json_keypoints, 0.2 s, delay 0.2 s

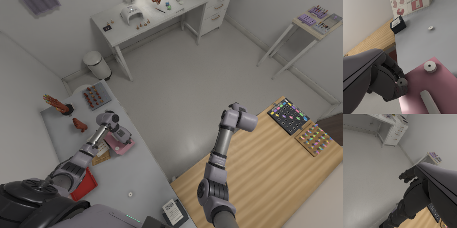R 597 -184 315, 0 0 -100, 100 0 0, 96, tips 15 -12 123, 26 105 124, 5 106 125, -16 106 122, -40 102 103. L 249 369 132, -1 1 -100, 33 94 1, 16, tips 14 -29 124, 22 -60 126, 5 -61 125, -11 -40 60, -27 -38 55. Base. Camera 212 21 1052, 34 14 -93, 38 -93 0
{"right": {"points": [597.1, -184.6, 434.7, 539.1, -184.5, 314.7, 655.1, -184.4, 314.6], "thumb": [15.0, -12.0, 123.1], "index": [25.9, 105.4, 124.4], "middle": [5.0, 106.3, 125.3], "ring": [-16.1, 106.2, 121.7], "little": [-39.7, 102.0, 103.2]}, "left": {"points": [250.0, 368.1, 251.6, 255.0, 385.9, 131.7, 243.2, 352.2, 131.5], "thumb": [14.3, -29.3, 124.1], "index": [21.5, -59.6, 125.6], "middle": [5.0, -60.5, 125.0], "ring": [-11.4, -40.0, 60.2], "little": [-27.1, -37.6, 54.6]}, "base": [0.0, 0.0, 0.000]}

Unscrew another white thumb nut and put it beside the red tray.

{"right": {"points": [597.2, -184.7, 434.7, 539.2, -184.7, 314.7, 655.2, -184.7, 314.7]}, "left": {"points": [250.3, 368.7, 251.7, 245.1, 377.4, 131.7, 256.1, 359.6, 131.7], "thumb": [16.0, -43.6, 120.2], "index": [20.6, -52.9, 123.5], "middle": [5.0, -53.9, 122.1], "ring": [-11.4, -41.0, 57.2], "little": [-27.3, -39.4, 51.3]}}
